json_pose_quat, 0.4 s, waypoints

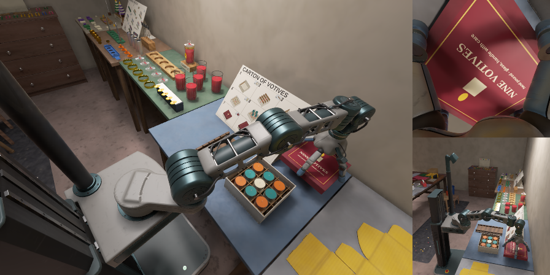R 668 -322 89, 0 0 -100, 11 99 0, 160, tips 0 -108 149, 109 0 148, 0 109 148, -109 0 148. Base. Camera 18 -337 694, 48 49 -73, 74 -67 4
{"arm": {"position": [0.668, -0.322, 0.089], "rotation": [0.001, -0.056, -0.998, 0.000], "gripper": 0.160, "thumb": [0.000, -0.108, 0.149], "index": [0.109, 0.000, 0.148], "middle": [0.000, 0.109, 0.148], "ring": [-0.109, 0.000, 0.148]}, "base": [0.000, 0.000, 0.000]}

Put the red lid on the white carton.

{"arm": {"position": [0.622, -0.339, 0.117], "rotation": [-0.003, -0.143, -0.990, 0.006], "thumb": [0.000, -0.104, 0.152], "index": [0.102, 0.000, 0.152], "middle": [0.000, 0.102, 0.152], "ring": [-0.105, 0.000, 0.150]}}
